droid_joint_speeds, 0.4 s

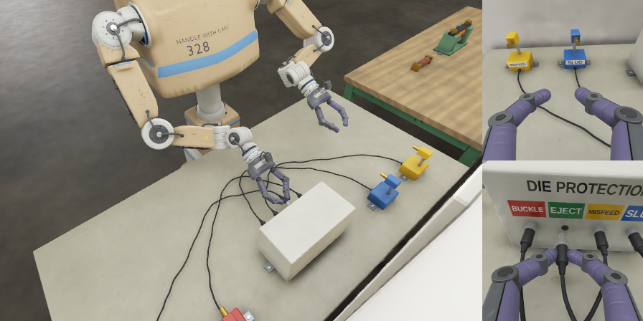R joints 35 9 -82 77 50 -53 128, 537 -87 59, 89 1 -45, 0 -100 0, 8, tips 0 -13 146, 0 12 146. L joints 37 37 -90 117 72 -60 111, 480 224 138, 91 0 -42, 0 -100 0, 27, tips 0 22 146, 0 -22 147. Torso joints 589. Base. Camera 847 -456 775, -54 38 -75, 62 79 -4

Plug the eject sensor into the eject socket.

[0.00, 0.02, 0.01, 0.01, -0.01, 0.01, 0.00, 1.00, 0.000, 0.000, 0.000, 0.000, 0.003, 0.001, 0.00, 0.00, 0.00, 0.00, 0.00, 0.00, 0.00, 0.78, 0.000, 0.000, 0.000, 0.000, 0.000, 0.000, 0.000, 0.000, 0.000, 0.000]
